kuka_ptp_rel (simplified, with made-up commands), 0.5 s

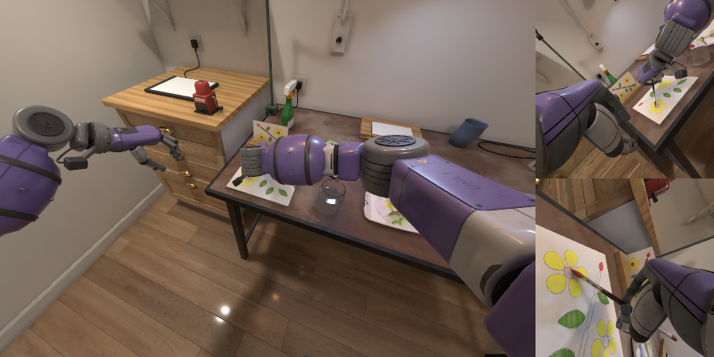R joints 99 26 -94 79 16 -76 59, 662 -169 65, 18 -53 -83, 98 8 16, 0, tips 18 37 106, 19 54 108, 6 45 63, -10 43 56. L joints 83 38 -39 80 89 -66 -39, 619 131 190, 13 -25 -96, -45 85 -28, 32, tips 15 -23 124, 21 -70 126, 4 -70 125, -13 -71 122. Torso joints 393. Base. Camera 176 -23 523, 66 -19 -72, -28 -96 0

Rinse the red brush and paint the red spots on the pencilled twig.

R: PTP_REL {A1 -0.44, A2 1.77, A3 0.20, A4 2.31, A5 -0.56, A6 -0.53, A7 0.24}
L: PTP_REL {A1 0.01, A2 -0.02, A3 0.00, A4 -0.05, A5 0.01, A6 -0.01, A7 -0.03}
